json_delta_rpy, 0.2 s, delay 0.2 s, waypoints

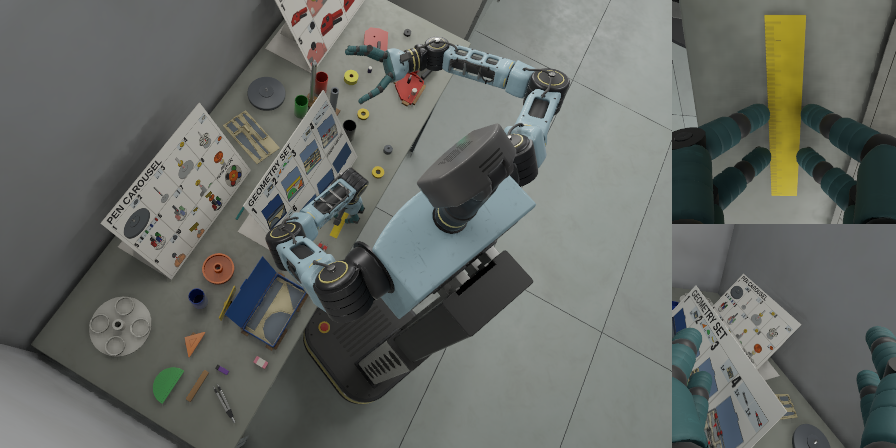R 521 -199 393, 35 93 -8, 86 -29 41, 112, tips 19 -66 131, 19 66 131, -19 66 131, -19 -66 131. L 326 -49 22, -1 0 -100, 90 44 -1, 21, tips 19 19 130, 19 -18 130, -19 -18 130, -19 18 130. Base. Camera -39 460 1560, 21 -28 -93, -62 -78 9

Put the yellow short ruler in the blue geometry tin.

{"right": {"position": {"x": 0.5, "y": 0.5, "z": -0.1}}, "left": {"position": {"x": 0.1, "y": -0.6, "z": -4.2}, "rotation": {"roll": 0.0, "pitch": 0.0, "yaw": 0.9}, "grip": 0.23, "thumb": {"thumb_x": 0.0, "thumb_y": 1.7, "thumb_z": 0.7}, "index": {"index_x": 0.0, "index_y": -3.5, "index_z": 0.7}, "middle": {"middle_x": 0.0, "middle_y": -3.5, "middle_z": 0.7}, "ring": {"ring_x": 0.0, "ring_y": 3.5, "ring_z": 0.7}}, "base": {"forward": -0.2, "left": 0.2, "turn_left": 0.0}}
